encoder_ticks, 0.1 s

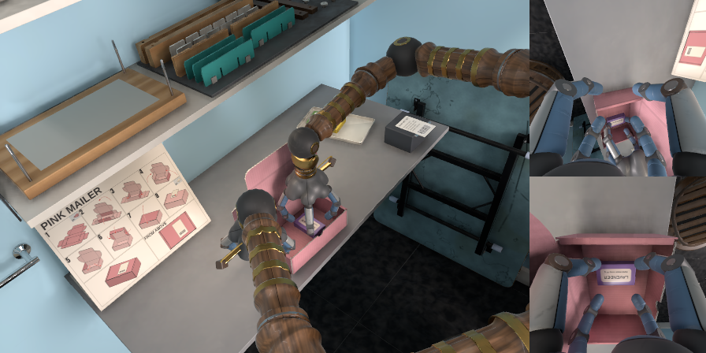R joints 44 80 -101 104 77 -82 -43, 661 -175 959, 0 0 -100, -25 97 0, 88, tips 0 -54 179, 54 -1 179, 0 54 179, -54 0 179. L joints 38 85 -95 101 81 -64 -103, 742 45 1056, 21 -31 -93, 96 25 13, 79, tips 0 50 179, 50 0 179, 0 -49 179, -49 0 179. Torso joints 418. Base. Camera 426 672 1940, 29 -68 -67, -95 -28 -13
2546,2957,903,3230,2926,1115,1560,88,0,-54,179,54,-1,179,0,54,179,-54,0,179,2483,3015,969,3200,2969,1319,880,79,0,50,179,50,0,179,0,-49,179,-49,0,179,418,0,0,2048

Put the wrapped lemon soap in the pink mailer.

2551,2987,932,3282,2959,1087,1598,88,0,-53,179,53,-1,179,-1,54,179,-54,0,179,2483,3015,969,3201,2969,1319,881,79,0,50,179,50,0,179,0,-50,178,-49,0,179,417,0,0,2048
